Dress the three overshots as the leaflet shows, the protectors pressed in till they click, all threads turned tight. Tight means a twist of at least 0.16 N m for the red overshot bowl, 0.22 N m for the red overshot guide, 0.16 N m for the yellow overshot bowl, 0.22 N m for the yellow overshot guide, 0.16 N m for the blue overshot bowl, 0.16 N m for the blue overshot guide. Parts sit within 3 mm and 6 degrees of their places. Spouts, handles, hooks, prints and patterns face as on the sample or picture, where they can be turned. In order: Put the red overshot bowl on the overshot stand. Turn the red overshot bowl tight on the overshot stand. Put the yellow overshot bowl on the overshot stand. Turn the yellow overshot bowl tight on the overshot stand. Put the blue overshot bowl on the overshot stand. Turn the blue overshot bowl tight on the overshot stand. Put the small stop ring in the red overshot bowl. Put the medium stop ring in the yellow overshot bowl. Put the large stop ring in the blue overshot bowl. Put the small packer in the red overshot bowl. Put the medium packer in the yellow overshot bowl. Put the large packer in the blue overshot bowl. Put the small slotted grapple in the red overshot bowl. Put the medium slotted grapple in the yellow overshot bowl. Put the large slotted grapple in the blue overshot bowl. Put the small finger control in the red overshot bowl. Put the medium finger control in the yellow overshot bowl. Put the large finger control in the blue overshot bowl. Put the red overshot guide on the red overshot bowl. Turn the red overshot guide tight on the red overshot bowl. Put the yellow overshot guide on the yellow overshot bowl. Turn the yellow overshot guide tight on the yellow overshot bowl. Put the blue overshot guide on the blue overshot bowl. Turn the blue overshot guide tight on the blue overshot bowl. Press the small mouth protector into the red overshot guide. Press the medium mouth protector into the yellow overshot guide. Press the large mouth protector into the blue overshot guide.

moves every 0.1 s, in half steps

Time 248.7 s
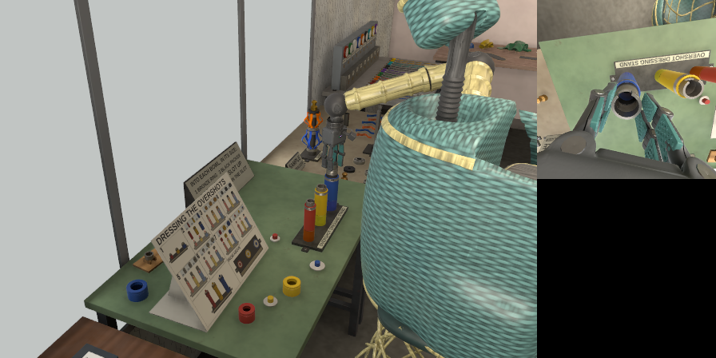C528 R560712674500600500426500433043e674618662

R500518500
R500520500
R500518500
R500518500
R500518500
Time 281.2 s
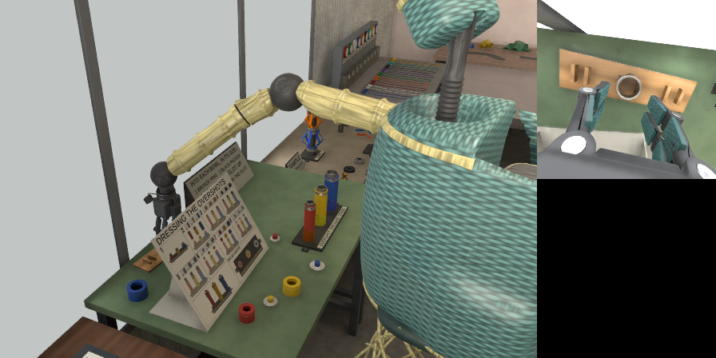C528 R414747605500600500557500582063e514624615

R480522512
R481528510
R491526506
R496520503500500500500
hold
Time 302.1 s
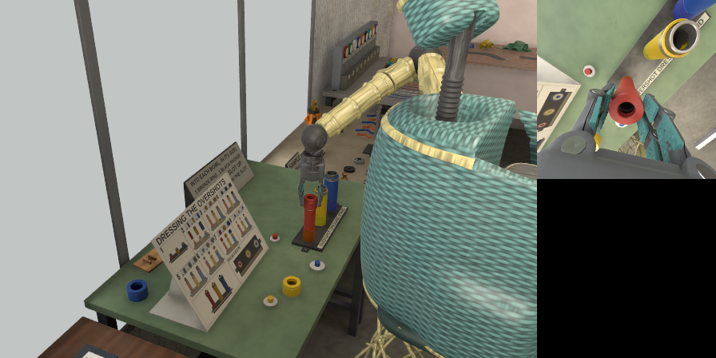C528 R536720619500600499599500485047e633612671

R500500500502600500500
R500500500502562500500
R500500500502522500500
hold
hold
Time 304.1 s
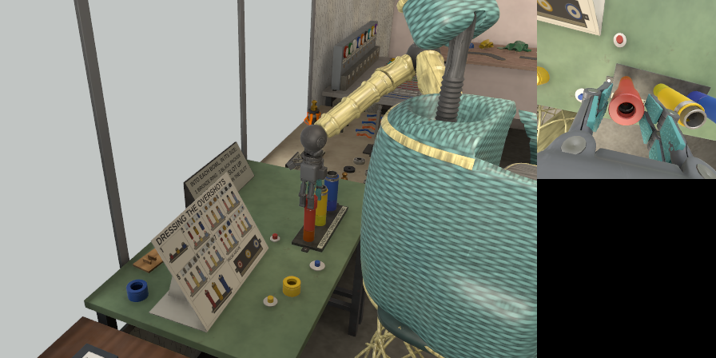C528 R536720619500600500538500593055e631610671

R500498498500398500500e498492498
R500498500500398500500
R500500500500398500500e498494498
R500500498500400498500
R500500498500400498500e498494500
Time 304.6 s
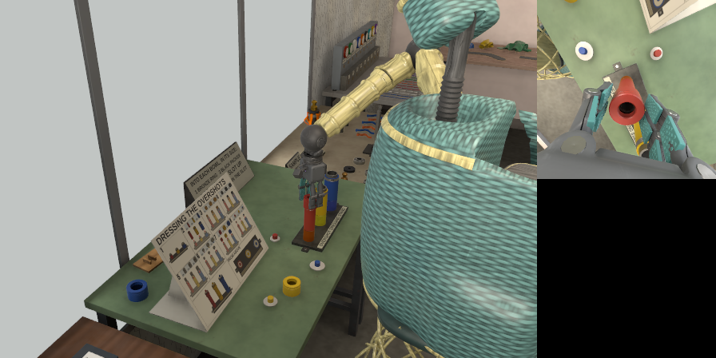C528 R536720619500600500447500585055e630607671

R498498498500400500500
R500500500500400500500e498494498
R500500500500398500500
R500500498500398500500e496494499
R500498498500398500500
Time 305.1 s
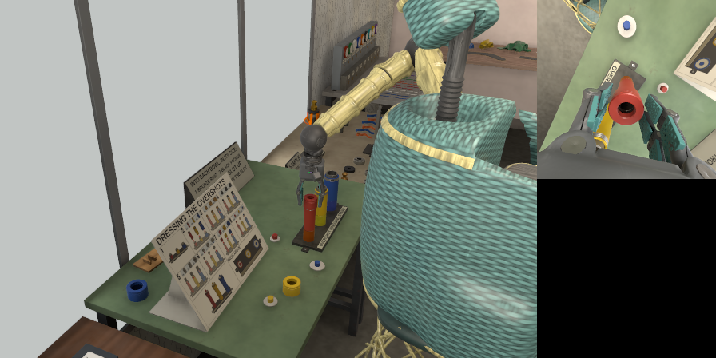C528 R536720619500600500400500506055e629605670

R500500498500400500500e496494499
R500500498502400500500
R500498500502398500500e498494498
R498498500500398500500
R500500498500400498500e498494500
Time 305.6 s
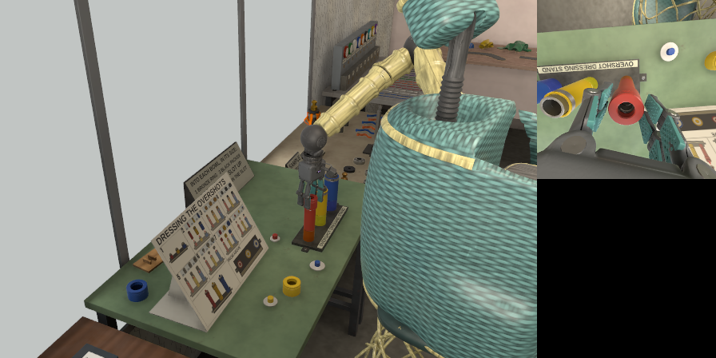C528 R536720619500600500436500423055e628603670

R500500498500398498500
R500500498500400500500e498492498
R500498500500400500500e500494498
R500498498500400500500
R500500498500424500500e496494499
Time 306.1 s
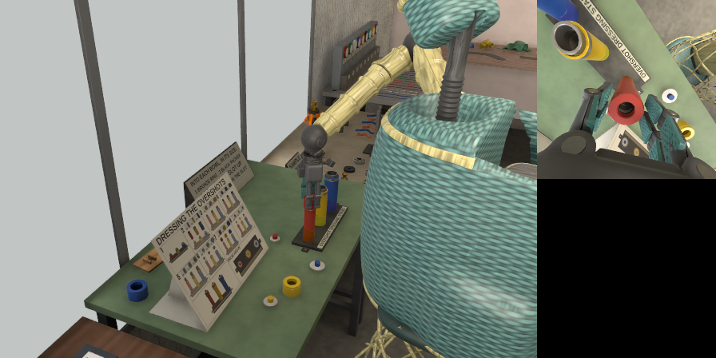C528 R536720619499600500523500403055e627600669

R500500498500464500500
R500500500
R500498500500500500482
hold
hold
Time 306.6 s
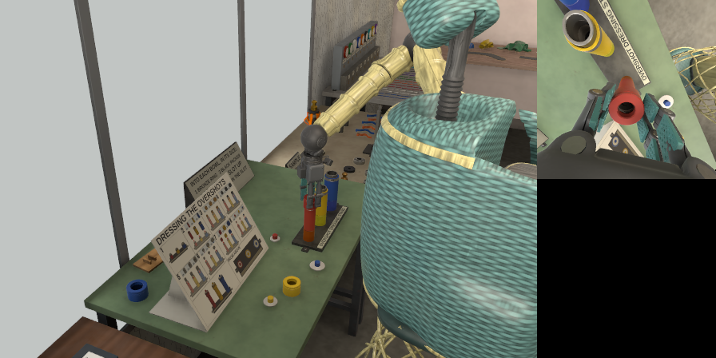C528 R536720619500600500531500405047e627600669

hold
hold
R500500498500528500500
R500500498500568500500e500506500
R500500498500592500500e502510502
R500500498500600500500
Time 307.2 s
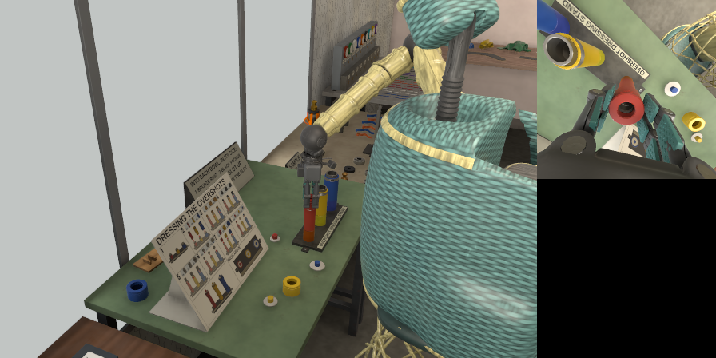C528 R536720619500600500489500401047e627601669

R500500498500600500500e502510502
R500500498500602500500
R500500498500602500500e505512503
R500500498500600500500
R500500498500602500500e507510503
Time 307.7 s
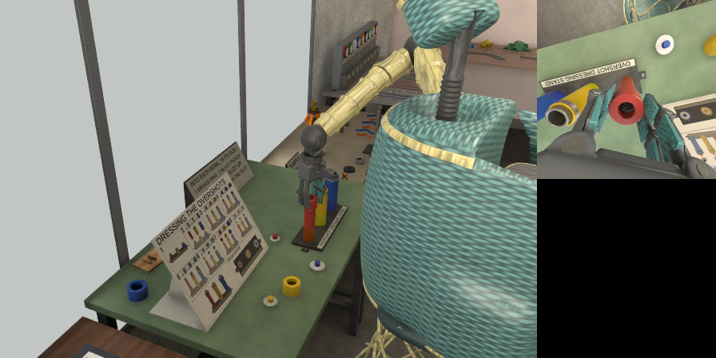C528 R536720619500600500413500450047e628603670

R500500498500602500500
R500500498500602502500e509512502
R500500498500602502500
R500500498500600502500e509512502
R500500498500600502500
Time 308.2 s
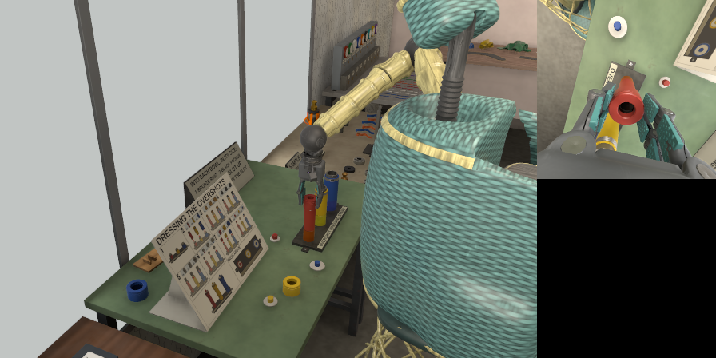C528 R536721619500600500409501541047e629606670

R500500498500602502500e506512501
R500500498502602502500
R500500498502602502500e507512503
R500500498502600502500
R500500498502600502500e502510502
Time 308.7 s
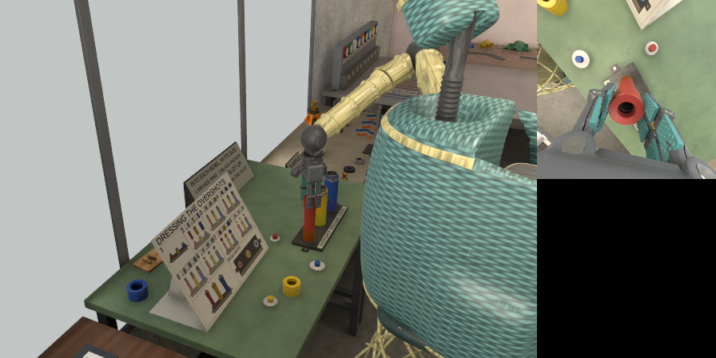C528 R536721619500600499480501598047e630608671

R500500498502602502500
R500500500502602500500e502510502
R500500500502600500500
R500500500502602500500e502510502
R500500500502602500500
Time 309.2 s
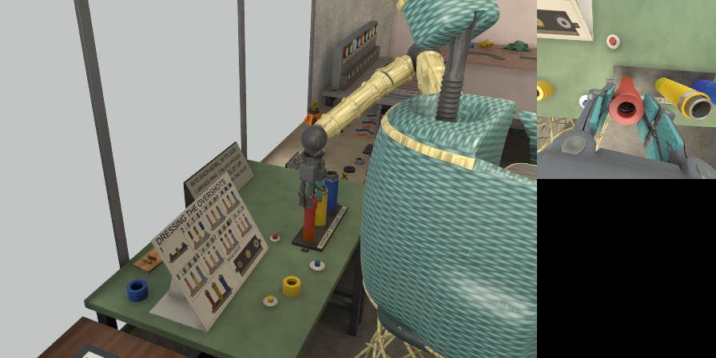C528 R536721619500600500567500574047e632611671

R500500500500600500500
R500500500500600500500e504508501
R500500500502602500500
R500500500502602500500e505512503
R500500500500602500500
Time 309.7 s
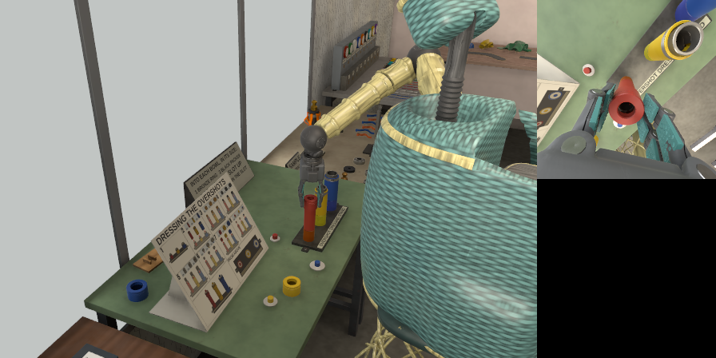C528 R536721619500600500599500489047e632613672

R500500500500588502500
R500500500500550500500
R500500500502516500500
hold
hold
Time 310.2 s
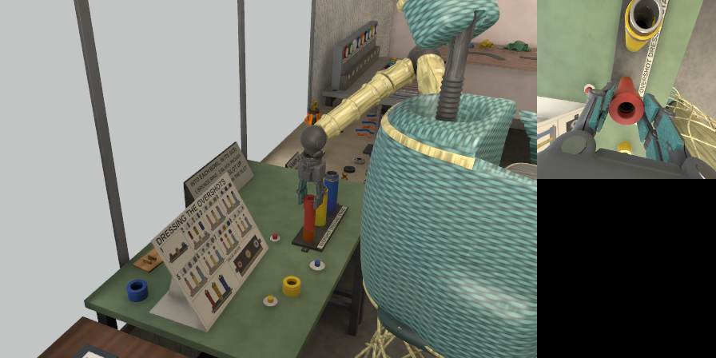C528 R536721619500600500586500450047e633614672

R500500500500500500510
R500500500500500500509
hold
hold
R500498498502488500500
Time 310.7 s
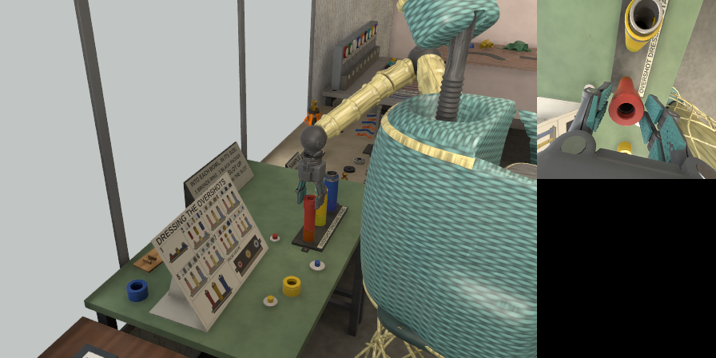C528 R536721619500600500586500450056e633614672

R500498498500450500500e498500498
R500500498500416500500
R500500500500402500500e498496498
R500498498500398500500
R500500498500398500500e496494499
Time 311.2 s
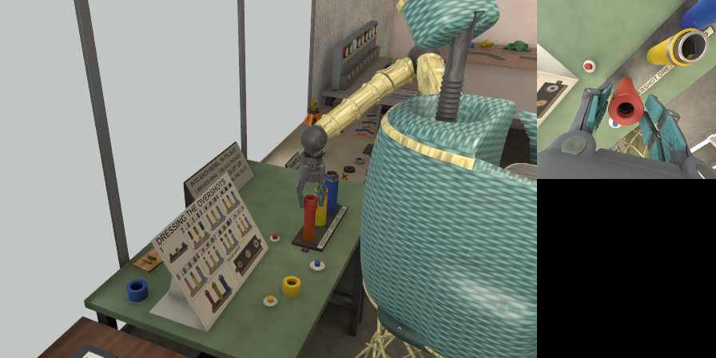C528 R536721619500600500598500519056e632612671

R498500498500398500500
R498500498500400498500e496494501
R500498498500400498500
R500498498500398500500
R500498500500398500500e493492497
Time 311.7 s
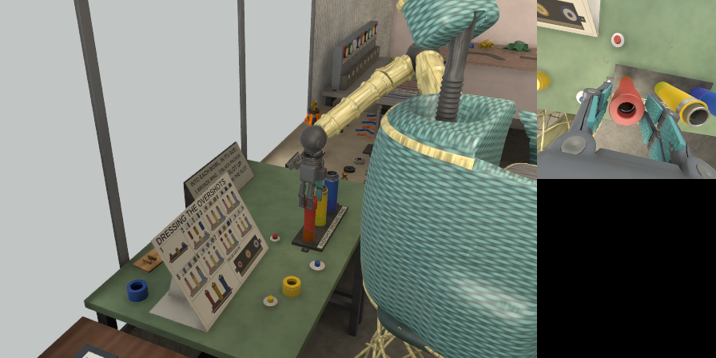C528 R536721619500600500542500591056e631610671

R500500500502400500500
R500500498500398500500e496494499
R500500498500398500500
R500500498500398500500e493494497
R500498498500400498500e496494499
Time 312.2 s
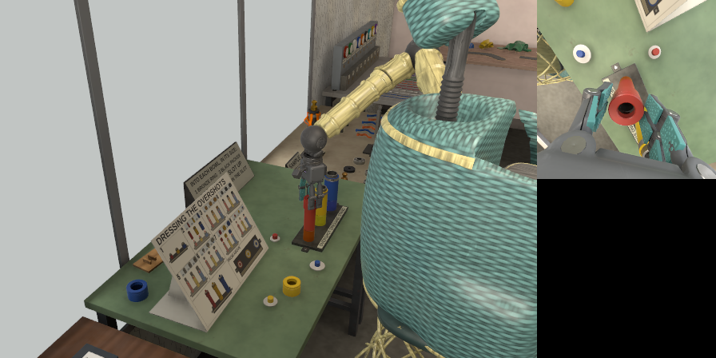C528 R536721619500600500451500587056e630607671

R500498500500400498500
R500500500500400500500e493492497
R500500498500398500500e496494499
R500500498500398500500
R498498500500400500500e496492499
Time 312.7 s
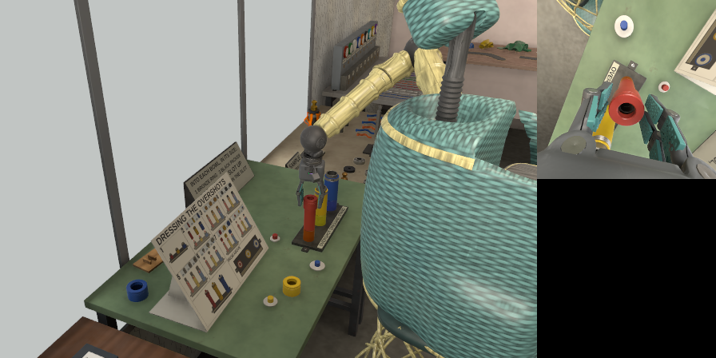C528 R536721619500600500401500512056e628605670

R500498498500400500500
R500500498500400500500e496492499
R500500498500398500500e498494498
R500498500502398500500
R500498500502398500500e493492497
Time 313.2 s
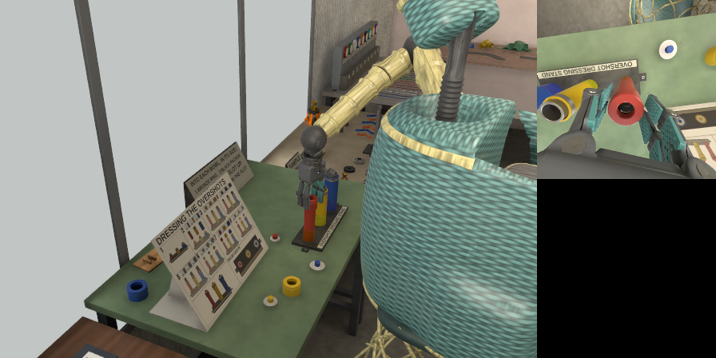C528 R536721619500600500432500427056e627602670

R500500498500400500500
R500500498500400498500e496494499
R498498500500398498500
R498500498500402500500e496492499
R500500498500434500500
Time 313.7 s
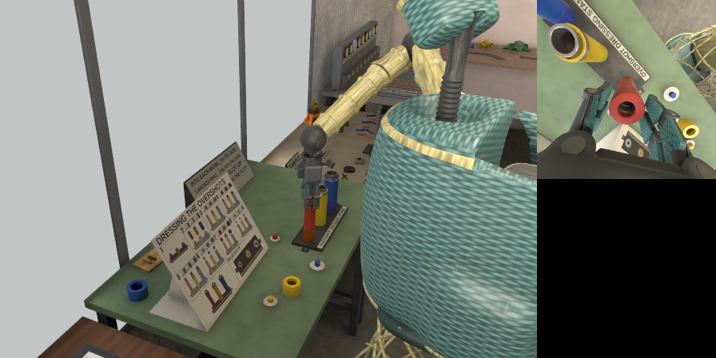C528 R535721619500600500519500402056e626600669

R502500498500472500500
hold
R500498500500500500482
hold
hold
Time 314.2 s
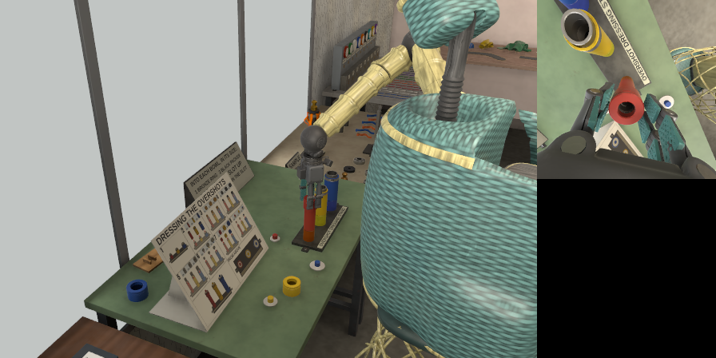C528 R536721619500600500531500405047e626600669

R500500498
R500500498500504500500
R500500498500534500500e502506502
R500500498500574500500
R500500498500596500500e505510503
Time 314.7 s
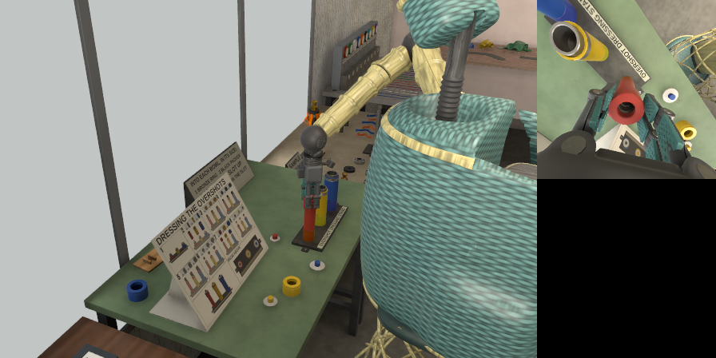C528 R536721619500600500504500400046e626600669

R500500498500600500500
R500500498500600500500e507512503
R500500498500602500500
R500500498500602502500e509512502
R500500498500600502500
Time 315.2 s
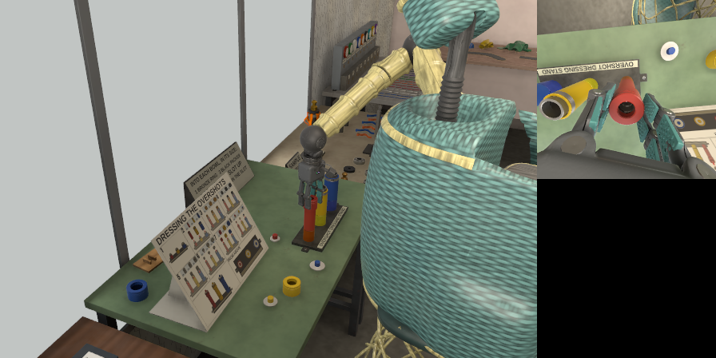C528 R536721619500600500422500438046e627603670

R500500498500600502500e504512501
R500500498500602502500
R500500498500602502500e509512502
R500500498500602502500
R500500498500602502500e509514502
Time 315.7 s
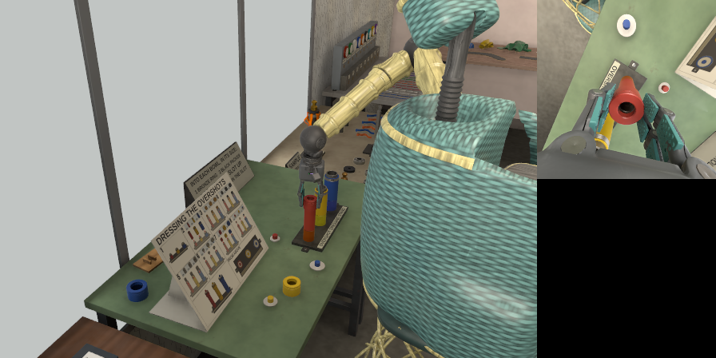C528 R536721619501600500404501527046e628605670

R500500498500602502500
R500500498500602502500e509514502
R500500498500600502500
R500500498502600502500e507512503
R498500498502600502500
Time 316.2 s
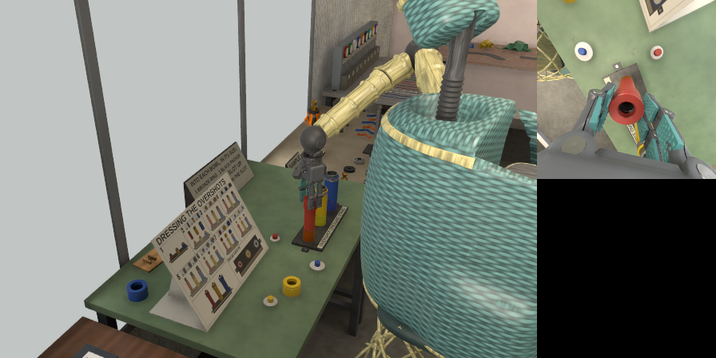C528 R536721619501600499465501594046e630608671

R498500498502602502500e504510501
R498500498502602502500
R500500498502602502500e509512502
R500500498502602502500
R500500500502602502500e502510500
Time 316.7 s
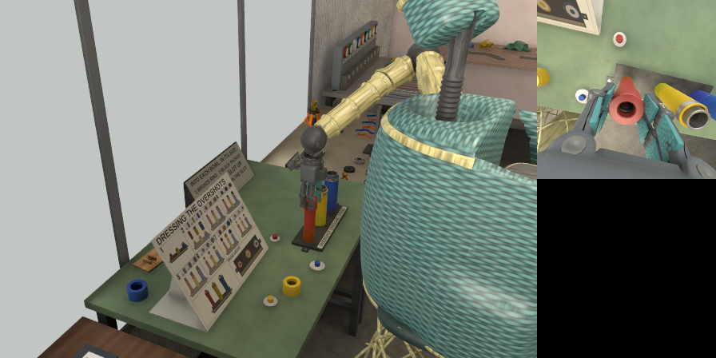C528 R536721619500600499556501583046e631611671

R498500500502600500500
R498500500502600500500e500510502
R498500500502602500500
R500500500502602500500e502510502
R500500500502600500500
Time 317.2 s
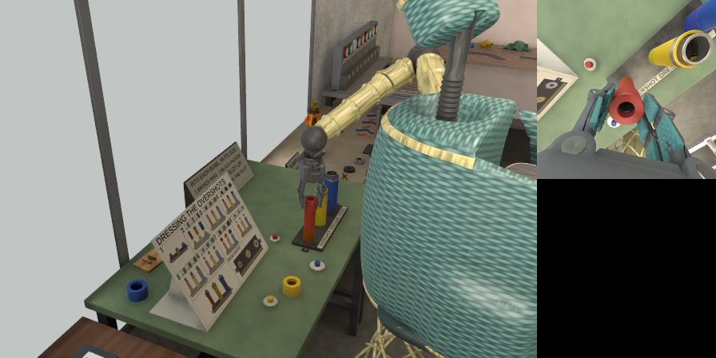C528 R536722619500600500600500504046e632613672

R500500500500600500500
R500500500500582500500e504508501
R500500500502544500500
hold
hold
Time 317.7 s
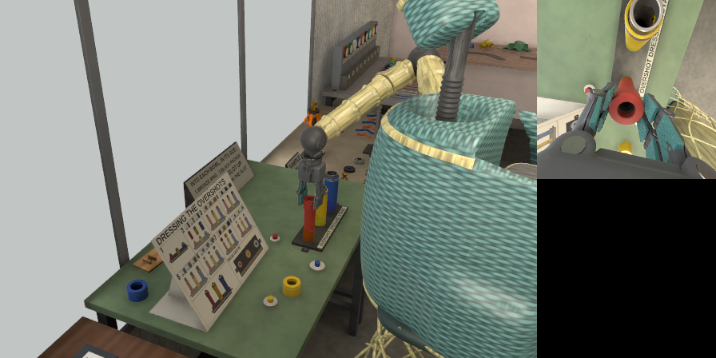C528 R536722619500600500586500449046e633615672

R500500500500498500510
R500500500500498500509
hold
hold
R500500498500496500500
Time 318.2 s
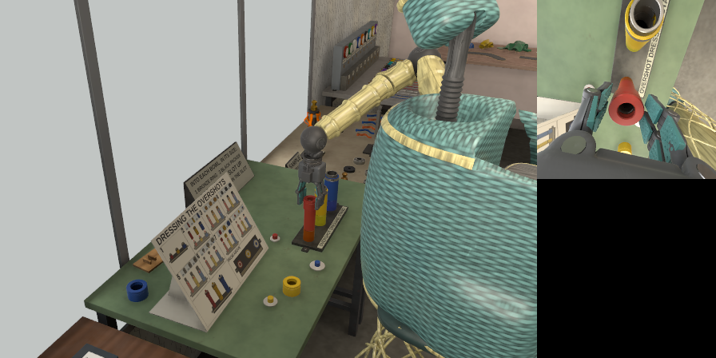C528 R536722619500600500586500450055e633615672

R500500498500462500500
R500498498500422500500e496494499
R500498498502400500500
R500500498502396500500e494492499
R498500498500396498500
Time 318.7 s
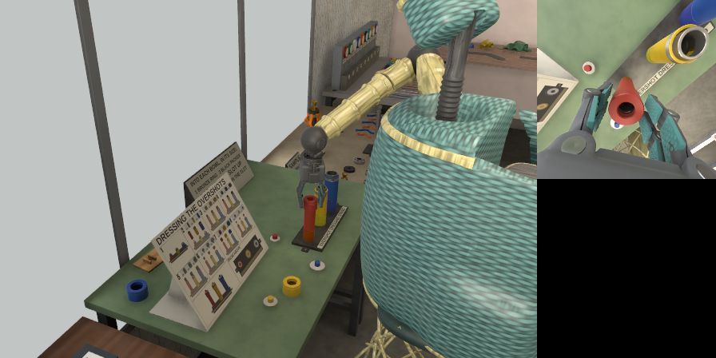C528 R536722619500600500599500515055e632613672

R500500498500396498500e498492500
R500498500500396500500
R500500500500396500500e498492498
R498498498500396500500
R500500498500396498500e494492499
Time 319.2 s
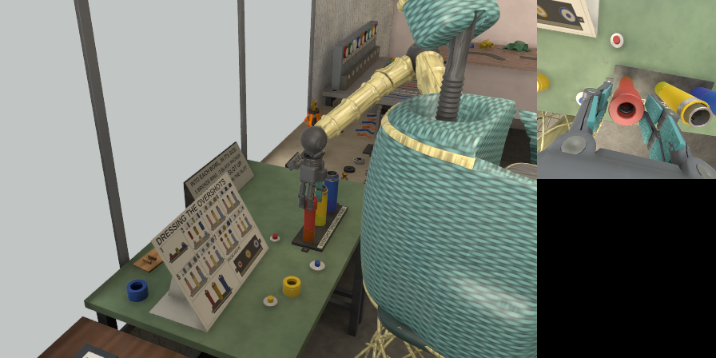C528 R536722619499600500543500590055e631610671

R500500498500416498500
R500500498500456500500
hold
hold
R500498500500502500482
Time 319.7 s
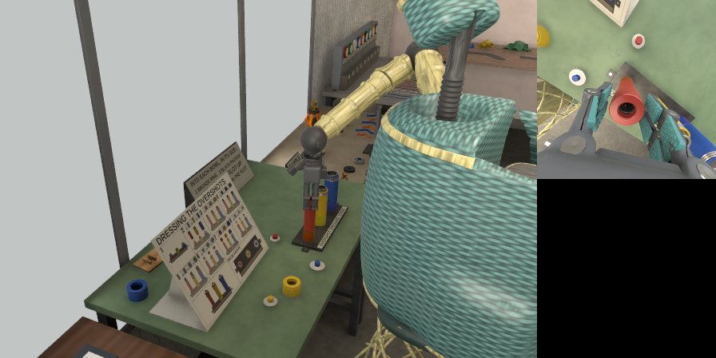C528 R536722619500600500506500600055e630609671

hold
hold
R500500498
R500500498500518500500
R500500498500558500500e504510501
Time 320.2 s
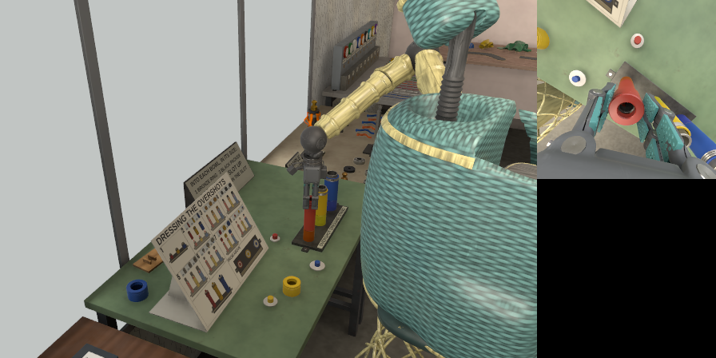C528 R536722619500600500512500599046e630609671

R500500498500590500500
R500500498500602500500e507512503
R500500498500604500500
R500500498500604500500e504510501
R500500498500604500500
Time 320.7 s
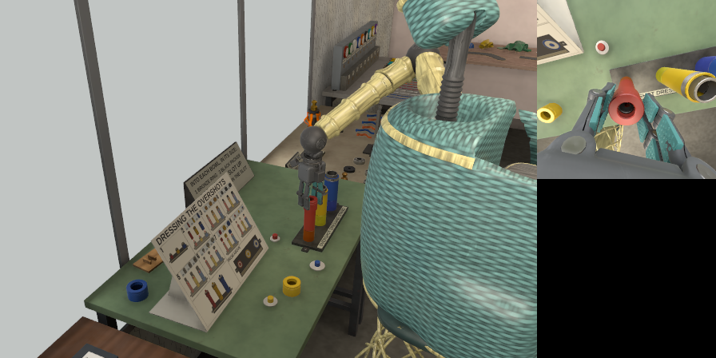C528 R536722619500600500586500552046e631612671

R500500498500602502500e506512501
R500500498502584500500
R500500498500544500500
hold
hold
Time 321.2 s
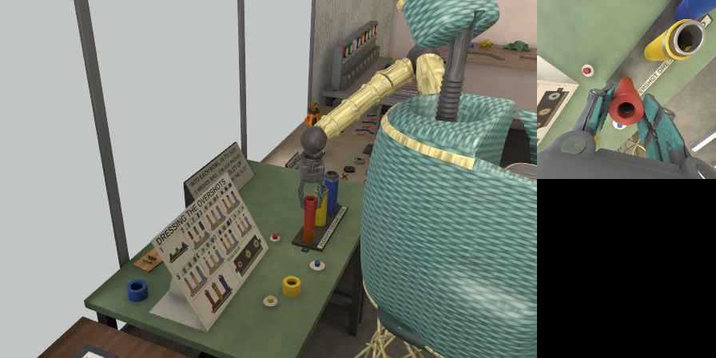C528 R536722619500600500600500498046e632613672

R500500498500502500512
hold
hold
hold
R500498500
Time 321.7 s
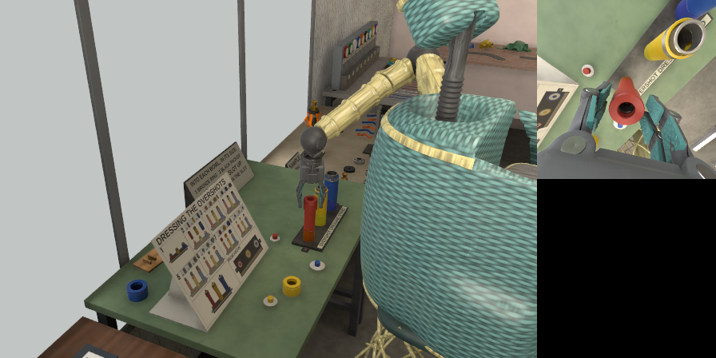C528 R536722619500600500600500497058e632613672

R500484500
R499466496500500500515
R495446487500494500500e509482496
R493434473500484500500e499476494
R486454450500466500500e471474497
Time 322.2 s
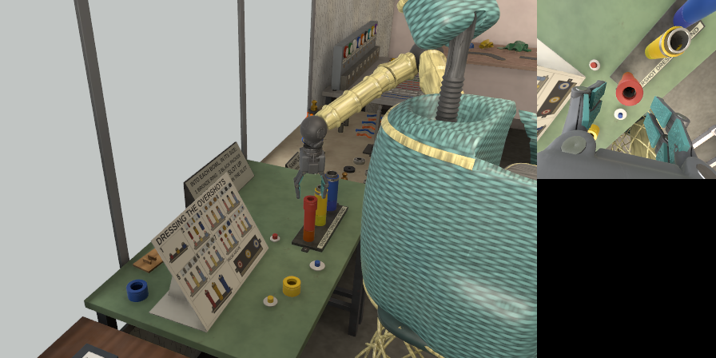C528 R535710615500600500600500506073e633609671

R478482427500446500500e433478499
R476508417500432498500e410484499
R476520417500424500500e406490496
R479530421500420500500e403498494
R479538423500420500500e397504491
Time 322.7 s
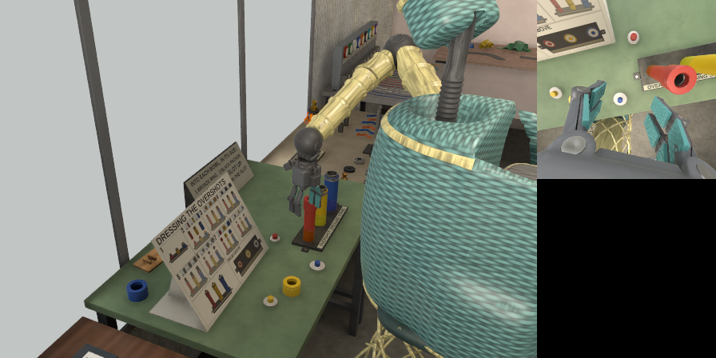C528 R529714594500600501575500567073e611605670

R480546426500420500500e396510487
R480552428498420500500e399516485
R481554432498422500500e400522478
R481552432500420500500e398518477
R483552434500420500500e396522467
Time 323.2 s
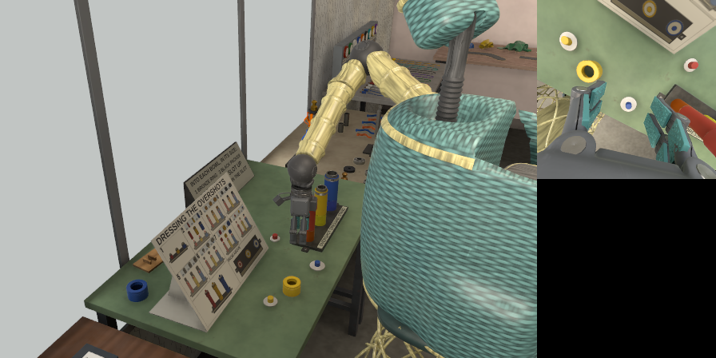C528 R524728575500600500509500600073e582609665

R481554432500420500500e395522463
R481554432500422500500e396524457
R483552432500424500500e400522454
R483550434500434500500e407528452
R484546438498446500500e420530454
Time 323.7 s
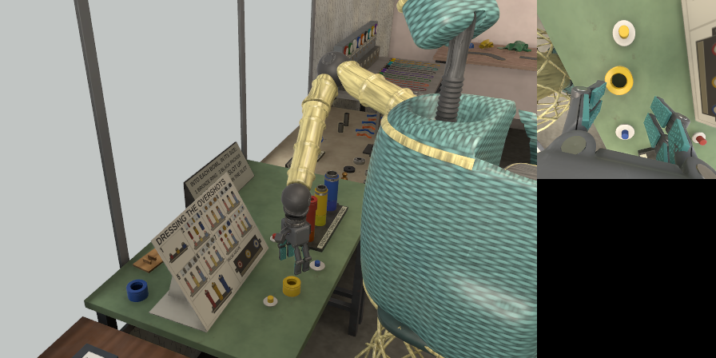C528 R520743557500600501444500583073e554616653

R487536454498466500500e442526464
R492522471500486500500
R497510486
hold
hold
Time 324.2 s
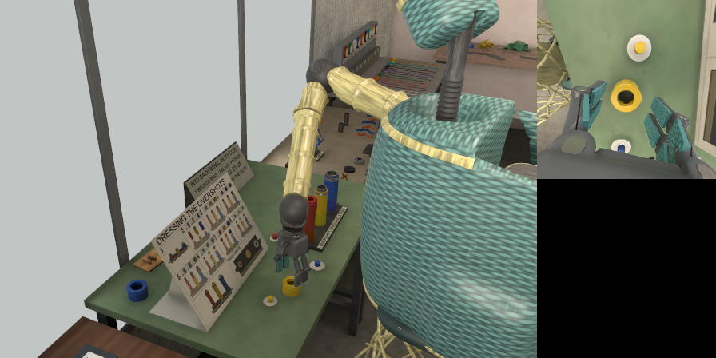C528 R518747552500600500435500576073e545620647

R500512500
R500526500
R502538500
R500540502e496534501
R500534502e498532500
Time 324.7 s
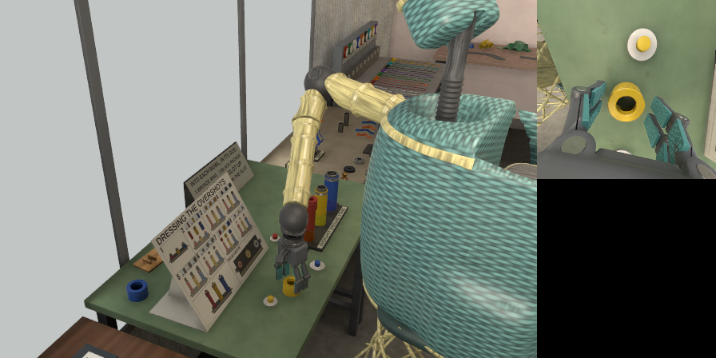C528 R518755552501600500436500576073e543625646

R500524500e500526502
R502512498e498512498
hold
R500500500
R500500500500500500472
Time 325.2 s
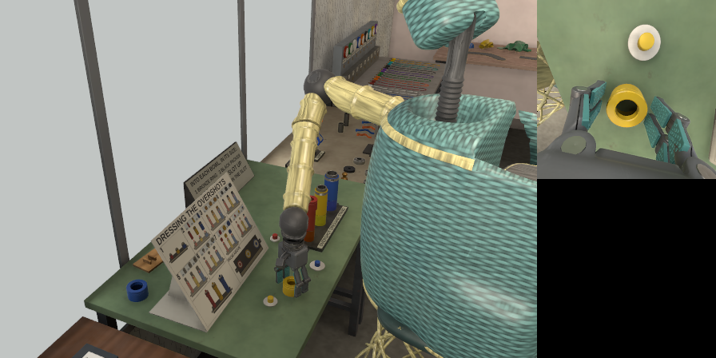C528 R519758552500600500435500576073e543628646

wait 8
R498500498
hold
hold
R500500500
R500498500
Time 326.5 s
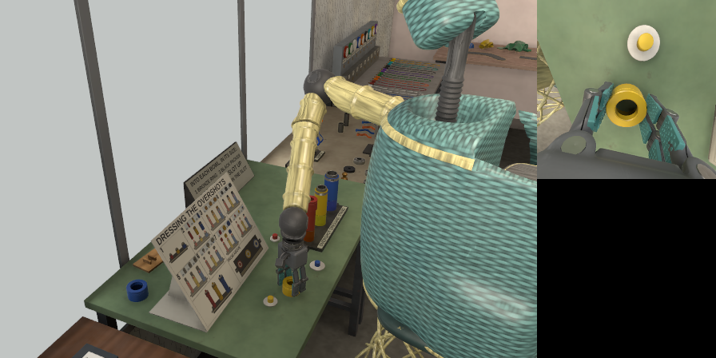C528 R518758552500600500435500576054e543628646

R500482500
R500460502500496500500
R507434517500488500500e527436515
R513414536500476500500e549412523
R521414559500458500500e568396528
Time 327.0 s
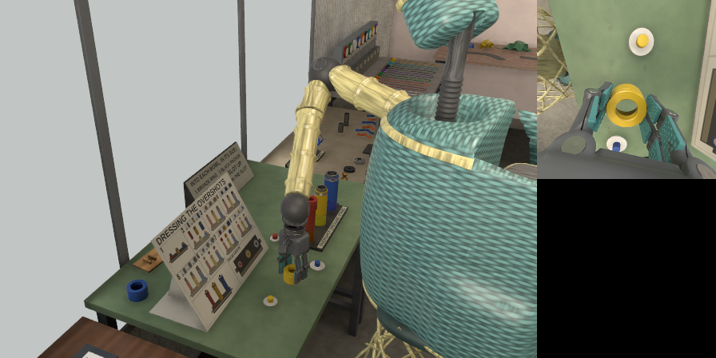C528 R520745556500600500429500570054e549616649

R526424574500444500500e580394525
R529430580500436500500e590396524
R527432580502432498500e593400519
R527432578502432498500e598408514
R527432576502432498500e602418511
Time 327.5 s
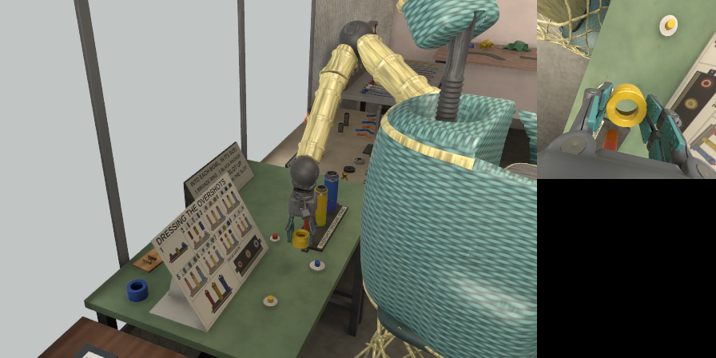C528 R527726577500600499402500519054e573589656

R527434578502432500500
R527436578502432500500
R527440578502434498500e618456510
R527448580502436498500
R531462586500436498500
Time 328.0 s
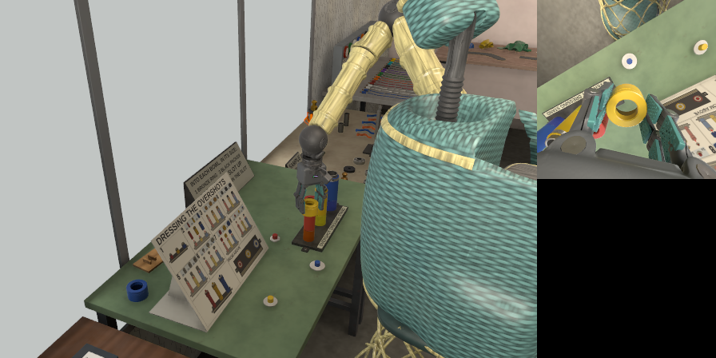C528 R534710598500600500409500459054e605575659

R532474594502434500500e619506514
R533484600502434500500e614522513
R536494603502432498500e610528512
R536500603502432498500e602534509
R536504603502432500500e594538504
